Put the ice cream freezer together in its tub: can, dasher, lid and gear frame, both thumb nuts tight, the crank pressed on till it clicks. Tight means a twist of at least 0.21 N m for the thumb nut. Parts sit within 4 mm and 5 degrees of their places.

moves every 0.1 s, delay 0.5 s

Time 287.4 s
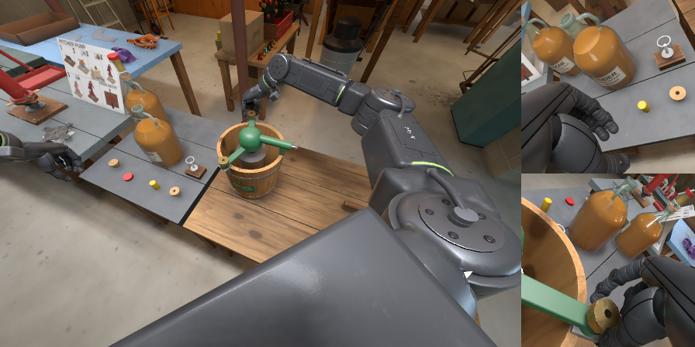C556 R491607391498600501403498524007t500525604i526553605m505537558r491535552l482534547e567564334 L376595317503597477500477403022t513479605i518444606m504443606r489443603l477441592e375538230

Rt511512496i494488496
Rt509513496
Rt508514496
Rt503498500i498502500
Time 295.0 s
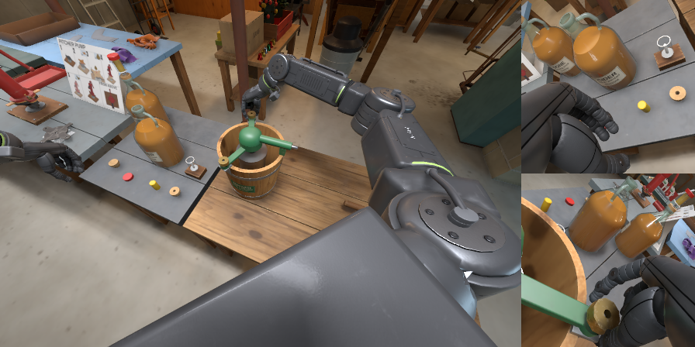C556 R491607391498600501403498524008t499525604i527553605m505537558r491535552l482534547e567564334 L376595317503597477500477403022t513479605i518444606m504443606r489443603l477441592e375538230

Rt512511497i493488496
Rt512512496i494488495
Rt511513496i495487496
Rt509514496
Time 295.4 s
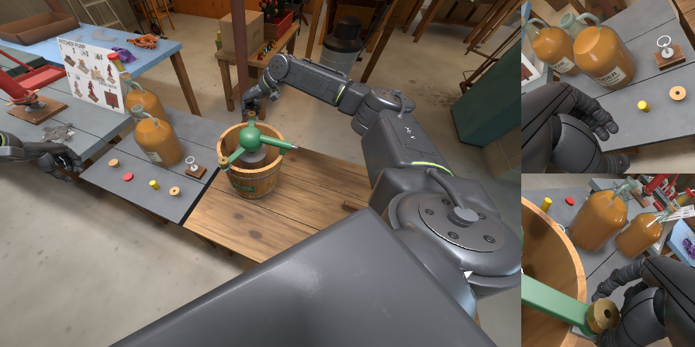C556 R491607391498600501403498524011t503523605i524555606m505537558r491535552l482534547e567564334 L376595317503597477500477403022t513479605i518444606m504443606r489443603l477441592e375538230

Rt504500500i497500500
Rt503497500i499503500
Rt502495500i499504500
Rt499497500i502503500
